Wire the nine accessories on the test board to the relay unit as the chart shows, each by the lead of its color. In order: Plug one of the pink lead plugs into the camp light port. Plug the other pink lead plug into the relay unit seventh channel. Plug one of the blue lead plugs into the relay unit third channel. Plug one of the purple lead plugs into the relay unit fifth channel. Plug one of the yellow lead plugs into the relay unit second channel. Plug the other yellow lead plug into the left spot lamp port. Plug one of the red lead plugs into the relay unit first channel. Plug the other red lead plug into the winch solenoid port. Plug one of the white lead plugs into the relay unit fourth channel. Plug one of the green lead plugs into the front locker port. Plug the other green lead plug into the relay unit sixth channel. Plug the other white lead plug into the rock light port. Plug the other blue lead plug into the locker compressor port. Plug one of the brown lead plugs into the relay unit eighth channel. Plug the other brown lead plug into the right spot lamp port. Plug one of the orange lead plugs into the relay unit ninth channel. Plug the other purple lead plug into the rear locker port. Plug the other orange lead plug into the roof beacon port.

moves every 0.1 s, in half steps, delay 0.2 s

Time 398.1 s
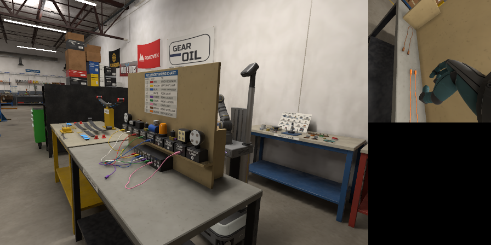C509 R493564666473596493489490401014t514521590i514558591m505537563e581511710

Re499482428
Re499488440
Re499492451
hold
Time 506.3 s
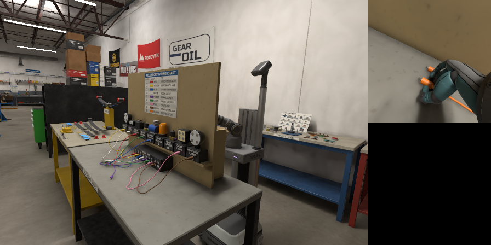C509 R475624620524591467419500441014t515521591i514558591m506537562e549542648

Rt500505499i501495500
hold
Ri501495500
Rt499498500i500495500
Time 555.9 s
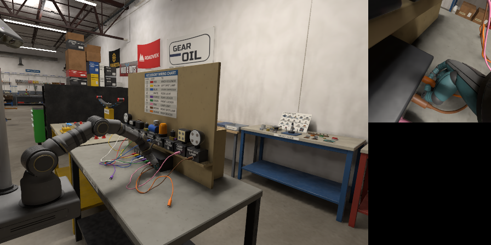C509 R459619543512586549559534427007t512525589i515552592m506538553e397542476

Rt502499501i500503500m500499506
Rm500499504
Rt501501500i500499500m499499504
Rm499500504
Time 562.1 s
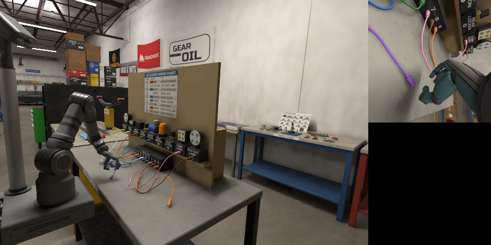C509 R400612508506591460599500515014t514520590i514559592m505536562e385514465

R499520504500498500500
R496540509500496500500
R495556512
R497558511e513532540
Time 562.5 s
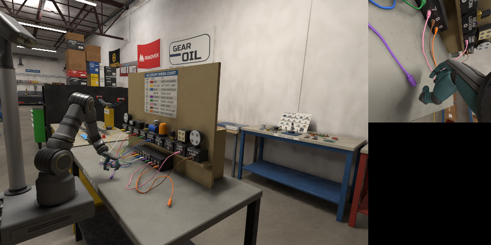C509 R400613509506591460599500516014t514520590i514559592m505536562e385515465

R498552507e511530534
R501544504e512526528
R500532500
R502518499
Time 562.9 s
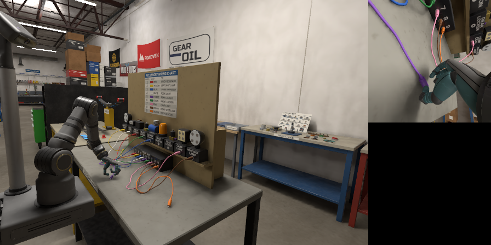C509 R399622510507591460599500517014t514520590i514559592m505536562e386519471

hold
Rt500502500i500497500
Rt501505500i501495500
Ri501495500
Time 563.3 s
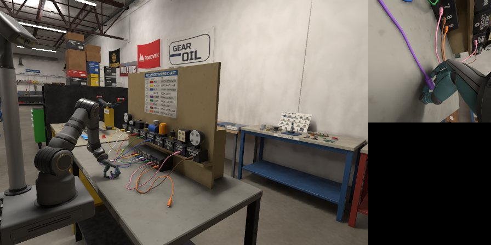C509 R399625510507591460599500517014t514521590i514559592m505536562e387522473

Ri500495500
R500500500500498500500t500502500i500495500
Ri501495500
Rt500502500i501495500
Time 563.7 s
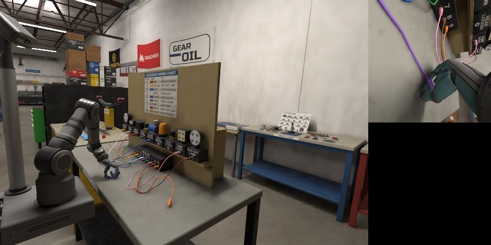C509 R399625510507591460599500517007t515525590i515553592m505536562e387522473

R501500498t500498500i500499500
Rt500503498i500497498m500500499
Rt501507496i501493495m500500497
Rt501510495i502491495
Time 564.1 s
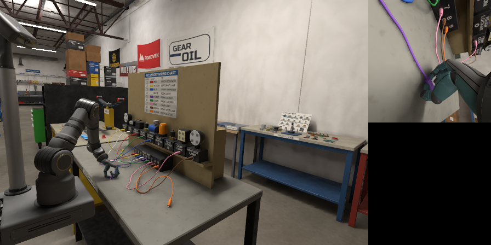C509 R399625510507591460598500518005t515525591i515550592m505536562e387521473

Rt500505498i501495497m500500497
Rt500503500i500496499m500500497
Ri500496499
Rm500500497
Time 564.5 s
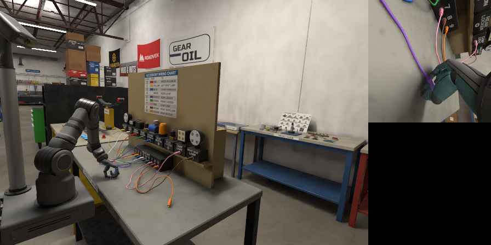C509 R399625510507591460598500518003t515527589i516549591m505536559e387521473

hold
hold
R506478500501498502500t501505498i501494498m500500498
R515456500497492505500
R533440499495480512500
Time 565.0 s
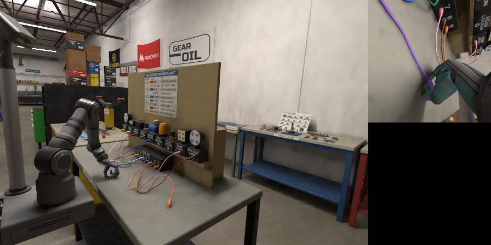C509 R399625510507591460598500518004t515526590i515549591m505536555e387521473

R551438497491466519500m500501499
R567438496486454526500t500506498
R578440496484446531500t500507497i501493496
R584438498482442534500t501509497i502492496m500501499
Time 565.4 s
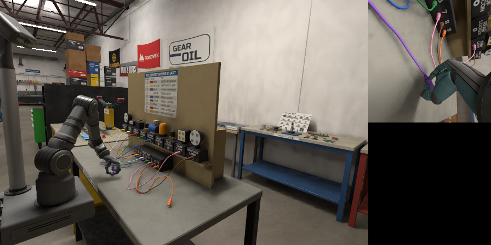C509 R402618510506591458597505525004t515526590i515549592m505536554e388517467

R586438498484440533500t501510496i502491495
R584438498485438531500t501511495i502490494
R582438499489436528500i502489494
R575440501492434523500
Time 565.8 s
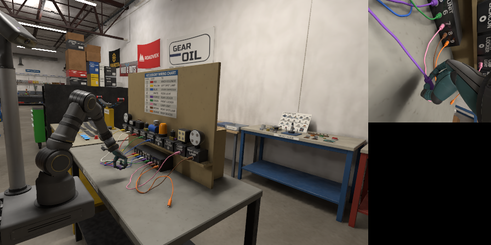C509 R413609510504588452584523549003t515527590i516549592m505538553e390511457

R568440500496432518500t502511495i501489493
R563442502502430514500i496490493
R556444501507430511500
R554446502510430508500
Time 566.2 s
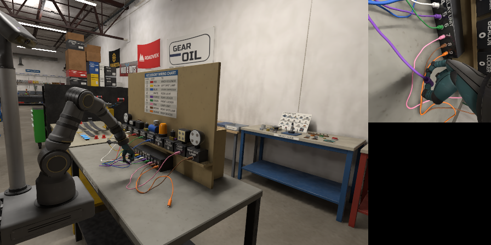C509 R426599510510586450556537574001t513528589i523547591m505538552e391508447

R552446503512430507500
R553448504514430507500
R553452506514430507500t504511495
R553458511518430506500
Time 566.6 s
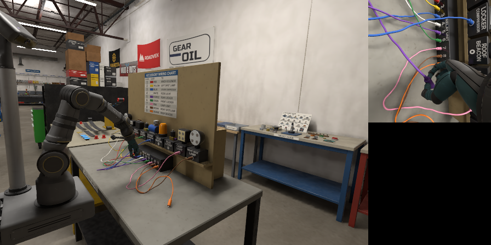C509 R433592511521588458529536589003t514528590i518549592m505538552e390506443

R554466517522430504500
R554474523528432505500e559516472
R555482529534436503500
R557488534538438504500
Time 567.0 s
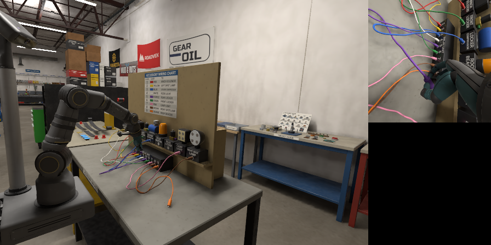C509 R441586513529592474495529596003t516528590i518549592m505538552e392506439

R557492536540440504500
R558494538540442504500
R557496536540444504500
R552496532536450503500
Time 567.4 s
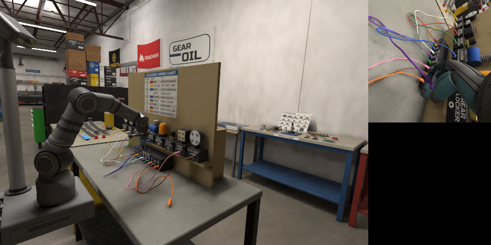C509 R448584519531595500463512592003t516528590i518549592m505538552e405511435

R542498526530460502500
R527500517519474503500
R515500508
R507500502504494501500t502509496i499490494
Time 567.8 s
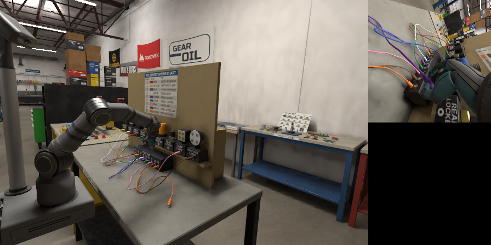C509 R456583525525593526440494580003t516528590i518549592m505538552e420521431

Rt501505498i498493496
Rt501504499i499495498
hold
hold
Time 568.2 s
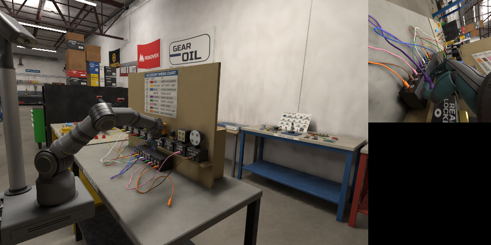C509 R458583526523592532435490575004t517527590i515549592m505538552e423524431

hold
hold
R502500501500498500500
R515502502500490500500
R530506504499480498500
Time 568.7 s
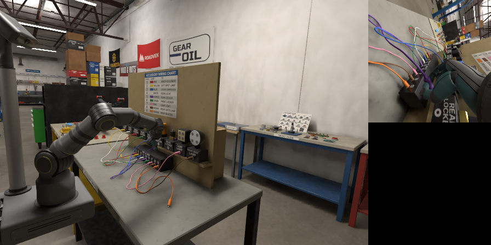C509 R458583526523592532435490575004t517526591i515549592m505538552e423524431

R548512508499472498500
R560514515499470498500
R560512521499478498500t499506498i501494497
R553508527t499507497i501493496
